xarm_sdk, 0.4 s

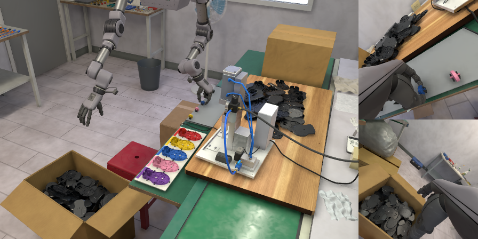R 641 -77 51, -1 -11 -99, 100 -9 0, 96, tips 15 -12 123, 26 105 124, 5 106 125, -16 106 122, -40 102 103. L 166 346 34, 0 -15 -99, 20 -97 14, 9, tips 15 -29 124, 22 -64 126, 5 -44 73, -11 -40 65, -27 -38 59. Base. Camera 1741 941 963, -76 -36 -53, -44 90 2
right.set_servo_cartesian([640.9, -76.5, 50.8, 179.8, 6.1, 84.8])
right.set_gripper_position(850)
right.move_thumb(15.0, -12.1, 123.1)
right.move_index(25.9, 105.4, 124.4)
right.move_middle(5.0, 106.3, 125.3)
right.move_ring(-16.1, 106.2, 121.7)
right.move_little(-39.7, 102.0, 103.2)
left.set_servo_cartesian([166.3, 346.2, 34.0, 171.8, 1.7, 11.5])
left.set_gripper_position(84)
left.move_thumb(14.6, -29.2, 124.3)
left.move_index(21.9, -63.6, 125.8)
left.move_middle(5.0, -43.7, 73.1)
left.move_ring(-11.3, -40.2, 64.8)
left.move_little(-27.0, -37.5, 59.0)
base.move(0.0, 0.0, 0.0)

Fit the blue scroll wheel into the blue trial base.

right.set_servo_cartesian([640.9, -76.5, 50.9, 179.8, 6.1, 84.8])
left.set_servo_cartesian([167.4, 345.9, 50.2, 171.8, 1.7, 11.4])
left.set_gripper_position(0)
left.move_thumb(16.7, -41.5, 120.7)
left.move_index(21.0, -51.9, 121.9)
left.move_middle(5.0, -43.7, 68.7)
left.move_ring(-11.4, -40.2, 60.5)
left.move_little(-27.0, -37.5, 56.0)
base.move(0.1, 0.0, 0.0)
